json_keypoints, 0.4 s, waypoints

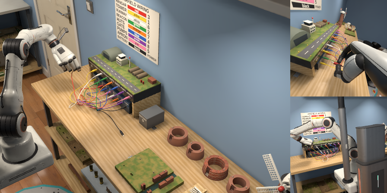R 565 365 130, 34 -10 -93, -6 -99 9, 0, tips 24 53 155, 26 77 157, 9 64 90, -15 61 80, -31 59 73. Base. Camera -134 -1266 1181, 48 65 -59, 80 -60 0
{"arm": {"points": [524.3, 377.0, 242.5, 566.0, 374.9, 129.6, 564.8, 355.0, 131.3], "thumb": [24.3, 52.6, 154.9], "index": [26.5, 77.5, 156.9], "middle": [9.3, 64.2, 89.6], "ring": [-14.7, 60.8, 80.2], "little": [-31.2, 59.0, 72.9]}, "base": [0.0, 0.0, 0.000]}

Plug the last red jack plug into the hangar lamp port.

{"arm": {"points": [546.2, 376.2, 230.2, 589.0, 378.2, 117.7, 588.8, 357.7, 119.1], "thumb": [25.1, 62.2, 150.7], "index": [28.1, 68.5, 151.9], "middle": [9.3, 64.2, 89.5], "ring": [-15.0, 61.2, 79.8], "little": [-30.3, 58.3, 73.0]}, "base": [0.1, 0.0, 0.000]}
